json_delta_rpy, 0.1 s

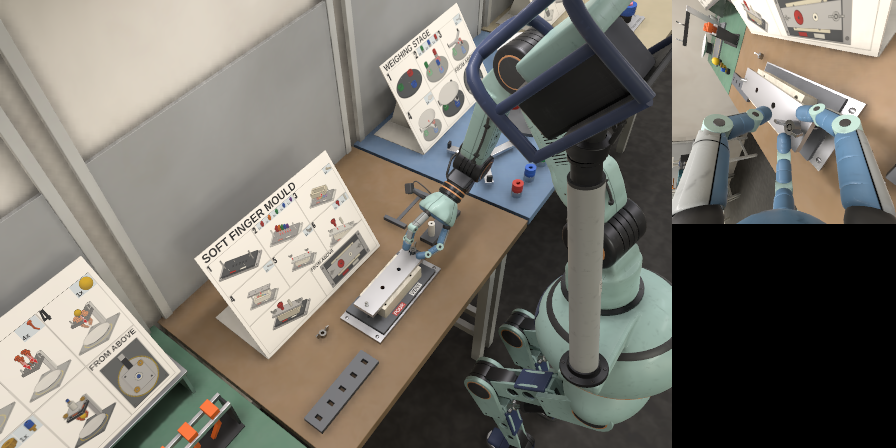R 332 142 88, 15 82 -55, -11 -54 -83, 33, tips 0 -25 146, 22 12 147, -21 12 147. Base. Camera -185 866 1146, 50 -47 -73, -77 -63 -12

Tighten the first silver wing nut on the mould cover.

{"arm": {"position": {"x": 0.0, "y": -0.1, "z": 7.1}, "grip": 0.24}}
